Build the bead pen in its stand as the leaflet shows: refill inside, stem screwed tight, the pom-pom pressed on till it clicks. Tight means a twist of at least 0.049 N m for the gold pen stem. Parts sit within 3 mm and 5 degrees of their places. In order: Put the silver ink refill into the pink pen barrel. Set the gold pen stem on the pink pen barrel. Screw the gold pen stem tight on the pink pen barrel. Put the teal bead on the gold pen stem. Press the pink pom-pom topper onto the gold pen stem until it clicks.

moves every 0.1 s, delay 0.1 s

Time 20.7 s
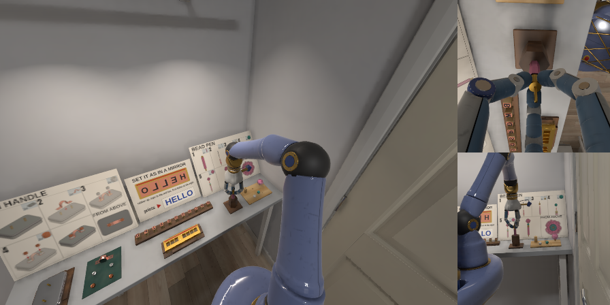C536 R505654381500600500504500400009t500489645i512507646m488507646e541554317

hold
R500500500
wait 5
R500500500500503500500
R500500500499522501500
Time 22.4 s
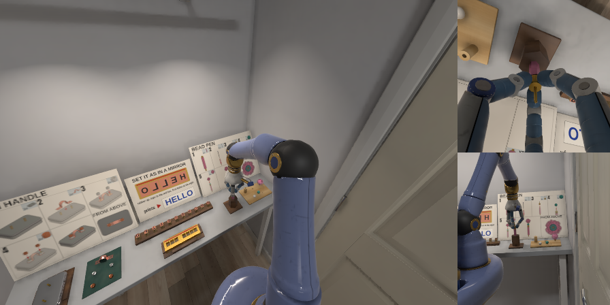C536 R505654380500600500402500480009t500489645i511507646m489507646e531551313

R499500499500554501500
R499500500499554501500
R499500500499554500500
R499501500499554500500
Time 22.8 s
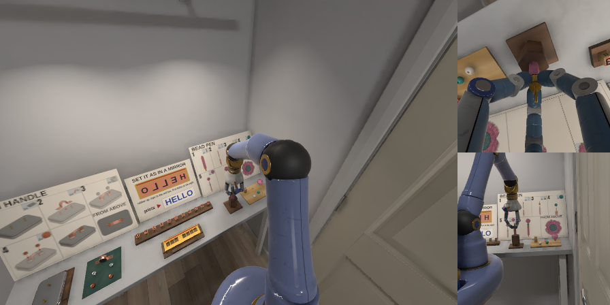C536 R505654380500600500418500557009t500489645i512507646m489507646e526550312

R499500500500553501500
R499500500500554501500
R499501500500554500500
R498501500499555500500
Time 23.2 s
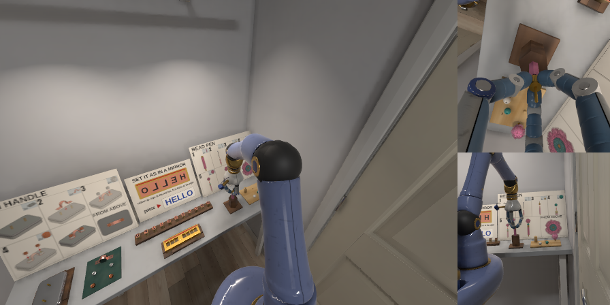C536 R505654380500600500473500596009t500489645i512507646m489507646e522550311

R499500500499553501500
R499501501500553501500
R499501501500553500500
R499501501500554500500
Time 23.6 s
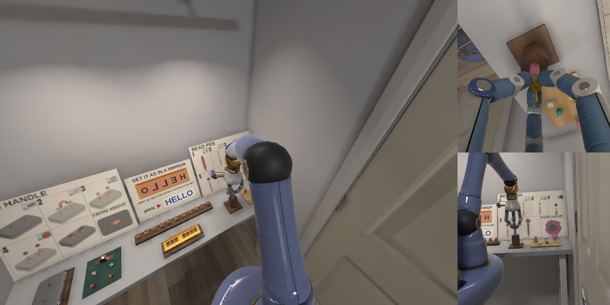C536 R505654380500600500551500586009t500489645i511507646m489507646e518550311

R499501501500554501500
R499501501500554501500
R500501501499553501500i486496492m512494493
R500501501499554501500
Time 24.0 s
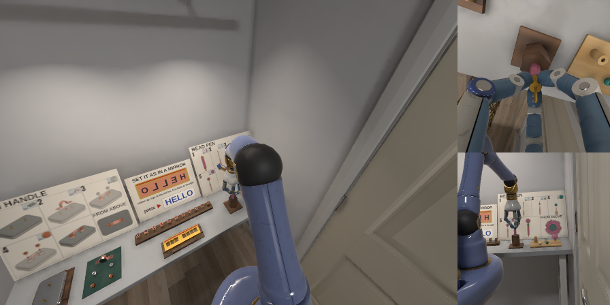C536 R504654381500600500597500524009t500490645i512507646m489508646e513551310

R500501501499554500500
R500501500499554500500
R500501500500553500500
R501501500500553500500
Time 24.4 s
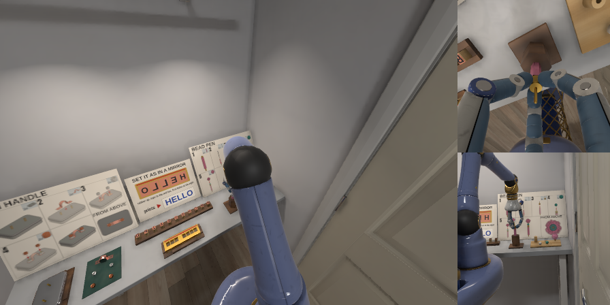C536 R505654381500600499579499439009t500490645i511508645m489508646e507553309

R501501500500550501500
R500501500500532500500
R500501500500512500500
hold
